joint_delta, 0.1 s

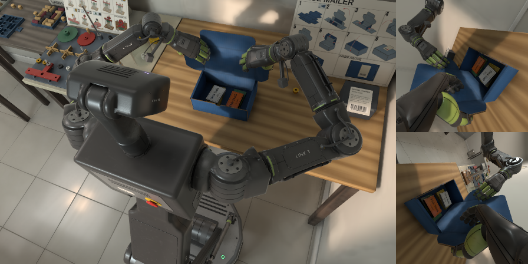R joints 72 50 -59 98 99 -69 -67, 521 -158 1069, 44 6 -90, -19 98 -2, 62, tips 14 7 124, 21 85 126, 4 84 125, -13 85 121, -27 87 109. L joints 70 40 -57 103 -95 70 131, 511 85 1068, 44 -2 -90, 12 99 4, 61, tips 14 -8 124, 21 -84 125, 4 -84 125, -12 -85 122, -27 -87 109. Torso joints 467. Base. Camera -160 -318 1866, 40 29 -87, 37 -92 -14

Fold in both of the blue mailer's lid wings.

R500516485571410546668495t501501500i500497500m500496500r500495500l498495500 L503497482555401491669494t502499500i500505500m500504500r500505500l498504500 B500500500
